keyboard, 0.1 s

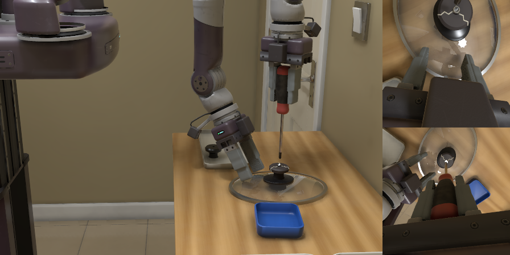R 195 266 1042, 1 100 0, 79 -1 -62, 30. L 136 445 1070, 43 86 -26, -50 -1 -86, 54. Base. Camera 476, 0 31 95, 100 0 0

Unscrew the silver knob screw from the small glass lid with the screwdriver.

R> f1 s1 x30
